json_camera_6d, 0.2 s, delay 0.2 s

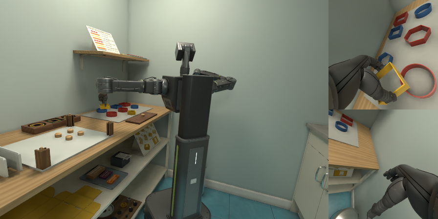R 228 -172 1677, -6 98 21, -45 -22 87, 81, tips 13 -10 103, 18 89 104, 3 90 105, -11 90 102, -24 88 86. L -492 -42 1441, -6 97 23, 45 23 -86, 65, tips 13 -2 105, 20 -80 106, 5 -80 105, -8 -35 47, -18 -35 43. Base. Camera 406, 6 -97 -22
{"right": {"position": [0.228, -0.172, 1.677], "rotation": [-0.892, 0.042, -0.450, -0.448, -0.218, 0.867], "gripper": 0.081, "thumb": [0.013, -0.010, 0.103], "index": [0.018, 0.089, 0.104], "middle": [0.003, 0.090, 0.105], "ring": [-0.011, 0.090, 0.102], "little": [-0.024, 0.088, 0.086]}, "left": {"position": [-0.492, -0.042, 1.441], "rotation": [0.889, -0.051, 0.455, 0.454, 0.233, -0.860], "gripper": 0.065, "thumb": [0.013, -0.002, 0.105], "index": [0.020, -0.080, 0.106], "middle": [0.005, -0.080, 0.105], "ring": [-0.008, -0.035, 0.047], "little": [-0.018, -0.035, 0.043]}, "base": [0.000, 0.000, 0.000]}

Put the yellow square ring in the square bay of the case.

{"right": {"position": [0.228, -0.172, 1.677], "rotation": [-0.892, 0.041, -0.450, -0.448, -0.217, 0.867], "gripper": 0.081, "thumb": [0.013, -0.010, 0.103], "index": [0.018, 0.089, 0.104], "middle": [0.003, 0.090, 0.105], "ring": [-0.011, 0.090, 0.102], "little": [-0.024, 0.088, 0.086]}, "left": {"position": [-0.585, -0.031, 1.329], "rotation": [0.729, -0.104, 0.677, 0.682, 0.205, -0.702], "gripper": 0.051, "thumb": [0.014, -0.017, 0.105], "index": [0.019, -0.073, 0.107], "middle": [0.005, -0.072, 0.105], "ring": [-0.008, -0.035, 0.047], "little": [-0.018, -0.034, 0.044]}, "base": [0.000, 0.000, 0.000]}
